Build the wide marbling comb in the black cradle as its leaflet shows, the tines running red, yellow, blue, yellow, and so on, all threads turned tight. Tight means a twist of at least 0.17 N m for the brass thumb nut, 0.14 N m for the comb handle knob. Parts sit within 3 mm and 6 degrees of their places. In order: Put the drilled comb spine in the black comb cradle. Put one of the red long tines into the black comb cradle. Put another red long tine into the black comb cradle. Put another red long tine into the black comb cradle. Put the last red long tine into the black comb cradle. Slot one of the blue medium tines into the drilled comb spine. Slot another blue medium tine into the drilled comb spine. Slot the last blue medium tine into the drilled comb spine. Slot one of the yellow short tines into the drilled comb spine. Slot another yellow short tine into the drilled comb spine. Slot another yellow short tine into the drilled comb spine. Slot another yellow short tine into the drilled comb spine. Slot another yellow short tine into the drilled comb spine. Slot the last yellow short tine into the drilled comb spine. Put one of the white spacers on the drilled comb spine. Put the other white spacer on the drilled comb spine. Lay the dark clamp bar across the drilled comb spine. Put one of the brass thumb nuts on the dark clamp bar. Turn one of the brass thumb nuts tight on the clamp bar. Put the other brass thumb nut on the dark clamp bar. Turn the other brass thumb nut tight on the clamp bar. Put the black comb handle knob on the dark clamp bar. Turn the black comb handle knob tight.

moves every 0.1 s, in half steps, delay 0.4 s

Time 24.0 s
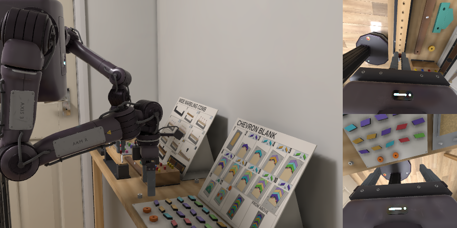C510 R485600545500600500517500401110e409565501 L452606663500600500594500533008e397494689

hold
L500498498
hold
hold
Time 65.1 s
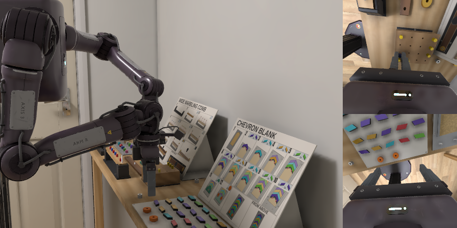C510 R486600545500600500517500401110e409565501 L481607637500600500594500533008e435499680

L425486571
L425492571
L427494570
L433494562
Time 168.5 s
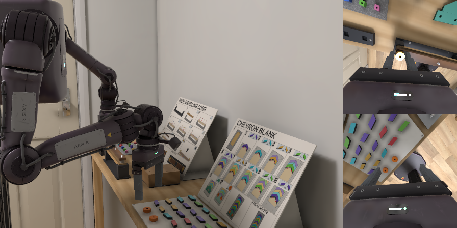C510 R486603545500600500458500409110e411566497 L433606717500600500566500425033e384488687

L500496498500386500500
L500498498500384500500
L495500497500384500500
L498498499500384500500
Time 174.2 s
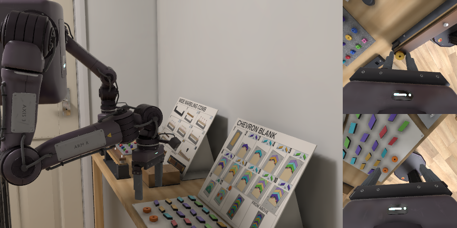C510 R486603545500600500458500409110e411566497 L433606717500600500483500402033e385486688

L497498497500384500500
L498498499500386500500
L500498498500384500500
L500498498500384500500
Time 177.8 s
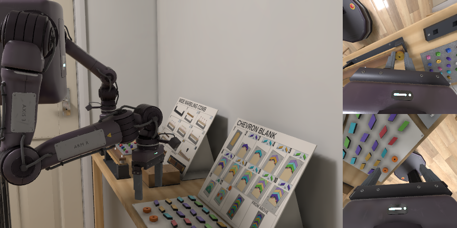C510 R486603545500600500458500409110e411566497 L433606717500600499546501589024e384488687

L500498498500610500500
L500498498502610500500
L500498498501608498500
L498498499500608500500
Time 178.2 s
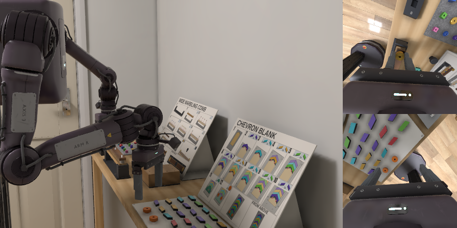C510 R486603545500600500458500409110e411566497 L433606717500600499597500524024e384488687

L498498499500610500500
L498498499500610500500
L498498499500610500500e496504501
L498498499500610500500
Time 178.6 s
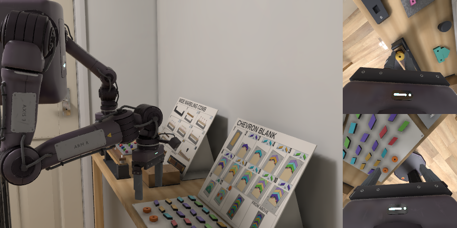C510 R486603545500600500458500409110e411566497 L433606717500600500588500453024e385487688

L498496499500610500500
L497498497500610500500
L499498496500606500500
L499498496500572500500
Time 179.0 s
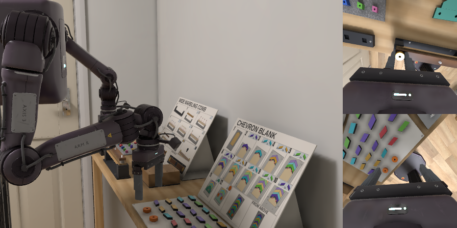C510 R486603545500600500458500409110e411566497 L433607717500600500524500403024e384487687

L500498498500534498500
L498498499500516500500
L498498499500508500500
hold
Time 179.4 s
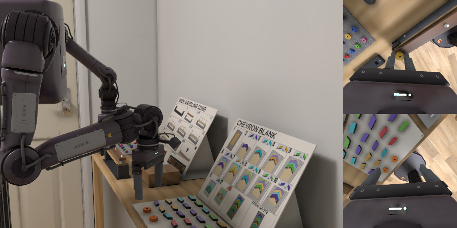C510 R486603545500600500458500409110e411566497 L433606717500600500455500411025e385487688

hold
L498498499500502500514
hold
hold
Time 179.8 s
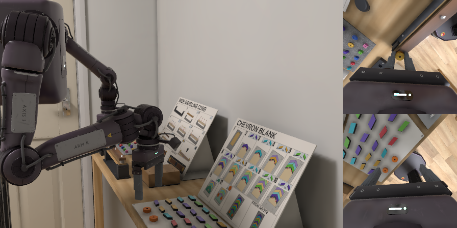C510 R486603545500600500458500409110e411566497 L433606717500600500448500414024e385487687

hold
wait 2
L499488496
L499474496
L504462491502494500540
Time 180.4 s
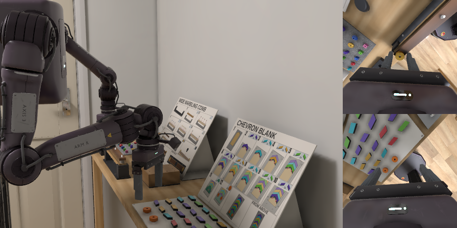C510 R486603545500600500458500409110e411566497 L433607717500600500448500415038e385487688

L515460478502482501540
L528472466501460504540
L542492448501432506540
L554506435501414510536
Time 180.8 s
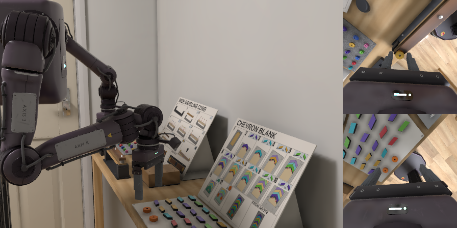C510 R486603545500600500458500409110e411566497 L433603717500600500448500414038e383484687

L564508426499404511500
L567508421499400511500
L566508417498400509500
L566508417496400507500
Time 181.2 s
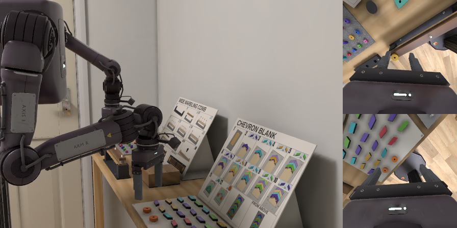C510 R486603545500600500458500409110e411566497 L442599706495600500494500400074e386488688

L568508417492398508500e553540497
L569510416491398506500e552536495
L572508418491400504500e537534493
L572510418490398502500
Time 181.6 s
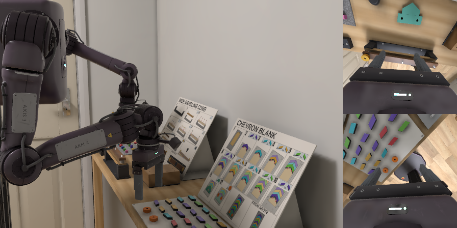C510 R486603545500600500458500409110e411566497 L456601690491599493558500418081e398500689

L572508420490398501500
L572508420489398497500
L573508422491400496500
L575508423492400494500
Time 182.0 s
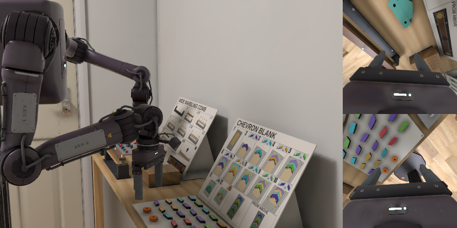C510 R486603545500600500458500409110e411566497 L474604670499598480600500493081e407508687

L576508425492398492500
L574508425494398491500
L572508428496402491500
L569506437498402490500e556556459
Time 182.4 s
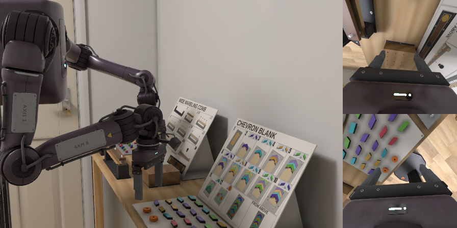C510 R485603545500600500458500409110e411566497 L488606654515596478582500557081e410515685

L558506452499402490500
L560504466502422491500
L566504475500452494500
L579504492501478498500
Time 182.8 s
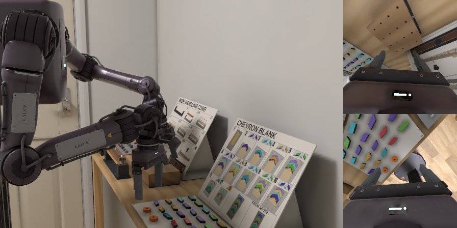C510 R486603545500600500458500409110e411566497 L507609637535594497509500600081e420527678

L590504512
L595502525
L592502530500500498500
L579504527
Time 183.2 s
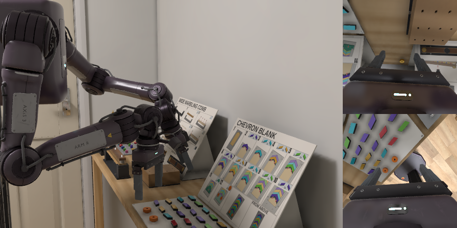C510 R486603545500600500458500409110e411566497 L522610632537592512468500595081e433536665

L561512522
L539516515
L516516506
L502512501
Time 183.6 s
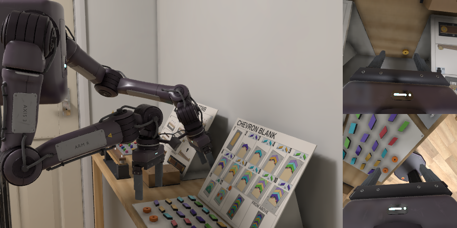C510 R486603545500600500458500409110e411566497 L541611637536592513467500594081e446534656

L498504500
L498500499
hold
hold
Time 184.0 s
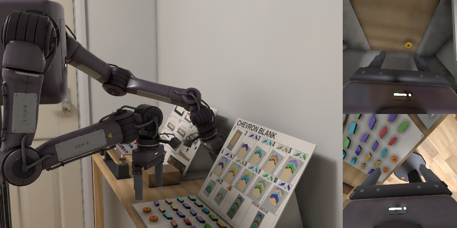C510 R486603545500600500458500409110e411566497 L549615640537592513467500595081e450533651

hold
hold
hold
L496498501e506492499
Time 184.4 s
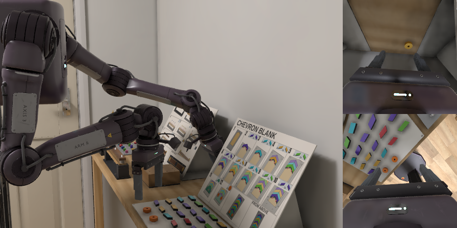C510 R486603545500600500458500409110e411566497 L549616640537592513468500595081e450533651

hold
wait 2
L498508500
L499522502
L499534502
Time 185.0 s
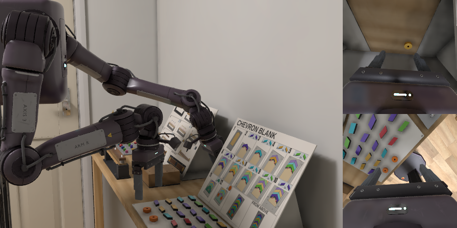C510 R486603545500600500458500409110e411566497 L548616640537592513467500595081e451532652

L499538502
L498530500
L498518499
hold
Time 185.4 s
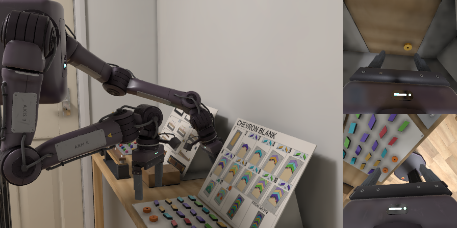C510 R486603545500600500458500409110e411566497 L549621641537592513468500595081e451533650

L496500499
L496498499500500500460
L498498499500500500460
L500498498500500500460
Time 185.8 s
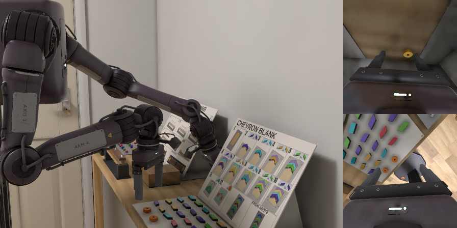C510 R486603545500600500458500409110e411566497 L549626641537592513467500595081e452535647

hold
L498496499500500500460
L496496499500500500460
L498498499500500500461
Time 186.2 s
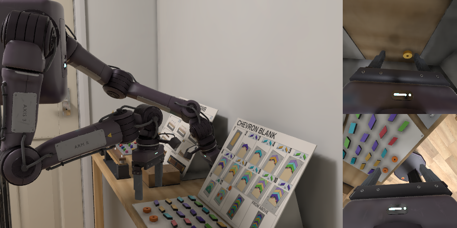C510 R486603545500600500458500409110e411566497 L549626641537592512468500595076e452535647

L498498499
hold
hold
L498482499
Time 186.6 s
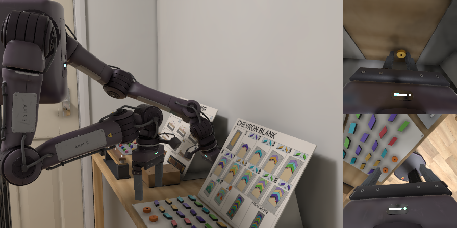C510 R486603545500600500458500409110e411566497 L549626641537592512468500595024e452534647

L498462499
L491436496
L480418493
L449428486e467492548
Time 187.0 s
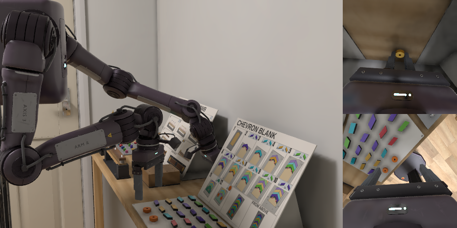C510 R486603545500600500458500409110e411566497 L549623641537592512468500595024e452534648

L418452478e449502552
L401468484500498502500e439506551
L396472496500494502500e438502547
L395476510500488500500e435496545
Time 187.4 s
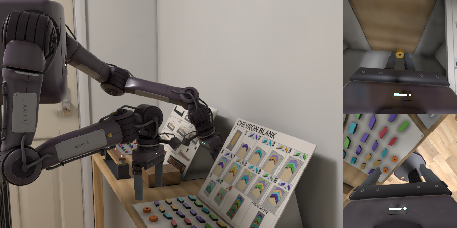C510 R486603545500600500458500409110e411566497 L541608639537592512468500595024e446532657

L398478520500484500500
L399478526499486502500
L398478528499486502500
L397478526500486502500
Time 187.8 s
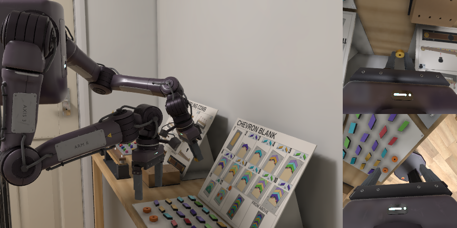C510 R486603545500600500458500409110e411566497 L518602639537592515462500592024e431533669

L397478526500486502500
L398478528500486500500
L398478528500486500500
L397478526500486502500
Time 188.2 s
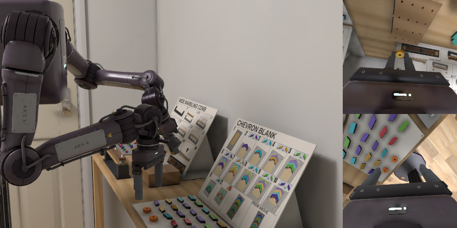C510 R486603545500600500458500409110e411566497 L496597646534592519452500588024e415527679

L399478526500486502500
L405478524500486500500
L411482523500488500500
L428498518498492500500
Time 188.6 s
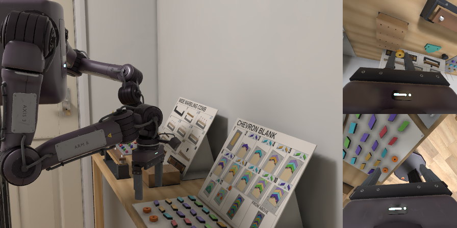C510 R485603545500600500458500409110e411566497 L476593652532592522444500583024e400513686

L449512511498494500500
L473516507500496500500
L490516502
L498510499
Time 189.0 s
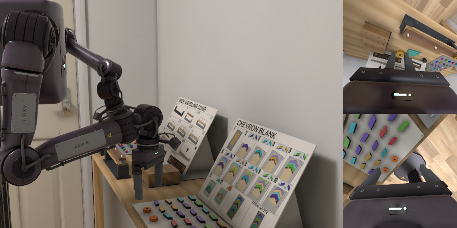C510 R485603545500600500458500409110e411566497 L456591658530592524436500577024e390489689

hold
hold
hold
L498500499
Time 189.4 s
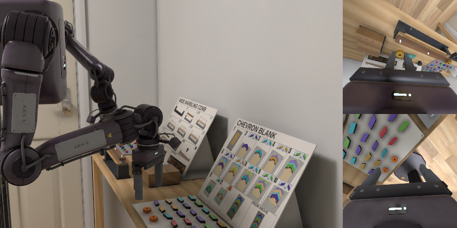C510 R486603545500600500458500409110e411566497 L454594658530592525436500576024e389487688

hold
hold
hold
hold
hold
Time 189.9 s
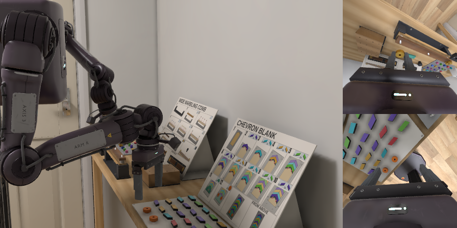C510 R486603545500600500458500409110e411566497 L454594658530592525435500576024e389487688

L499498496
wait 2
L500498498
hold
L500500498
L497508497
L495518497
L497524497
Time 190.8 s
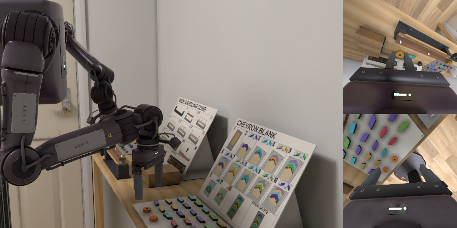C510 R486603545500600500458500409110e411566497 L454594658530592525436500576024e389487688

L497526497
L497524497
L497522497
L498518499502500500500
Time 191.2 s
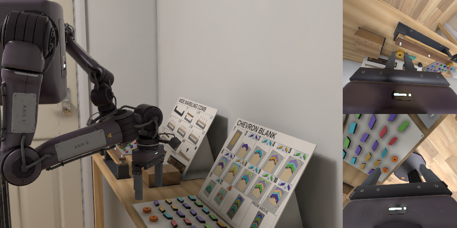C510 R486603545500600500458500409110e411566497 L454599658530592525435500576024e390490689

L499512496
L499504496
L498500499
hold
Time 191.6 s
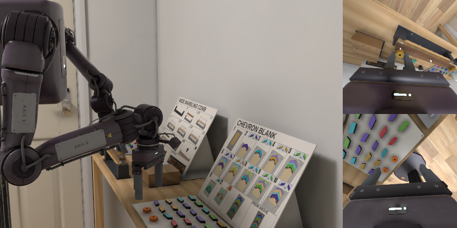C510 R486603545500600500458500409110e411566497 L454604658530592525435500576024e390494689

hold
L498500499500500500515
hold
hold
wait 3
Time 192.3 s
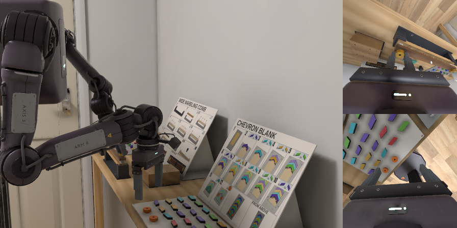C510 R486603545500600500458500409110e411566497 L454604658530592525435500576024e390494689

L500500498497500503500
L499500496490500511500
L497500497486500516500
L495502495483500521500
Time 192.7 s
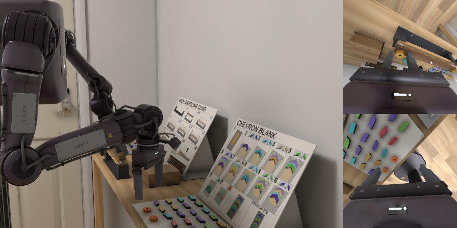C510 R486603545500600500458500409110e411566497 L454604658530592525435500576039e390494689

L495502495481500523500
L497500497481500523500
L495500497483500521500
L495500495484500519500
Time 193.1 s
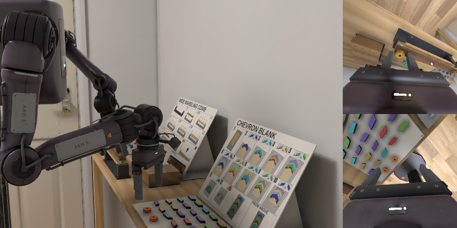C510 R486603545500600500458500409110e411566497 L454605658521596517436500576039e391497689

L497498497489500513462
hold
hold
L497500497
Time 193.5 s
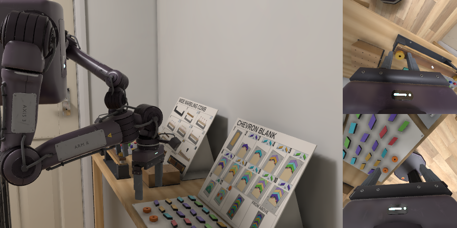C510 R486603545500600500458500409110e411566497 L453605657503600502436500576039e394502688

hold
hold
L498500499500526500500
L498500499500574502500
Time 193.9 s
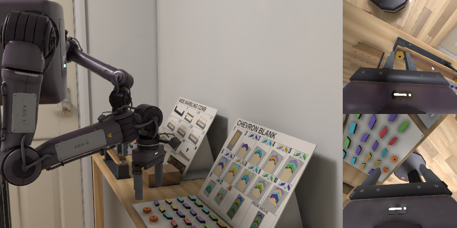C510 R486603545500600500458500409110e411566497 L453605657500600500436500576024e394503688

L498500499500606502500
L497500497500616500500
L497500497502616500500
L498500499500616500500
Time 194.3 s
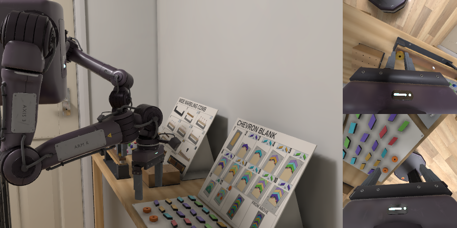C510 R486603545500600500458500409110e411566497 L453605657500600500449500586024e394503688

L498500499500616500500
L498500499502618500500
L497500497500618500500
L498500499500616500500
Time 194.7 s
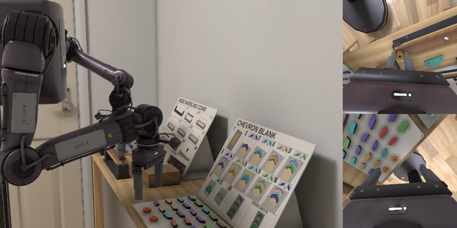C510 R486603545500600500458500409110e411566497 L453605657500600500534500594024e394503688

L498500499502616500500
L498500499502616500500
L498500499500616500500
L500500498500616500500
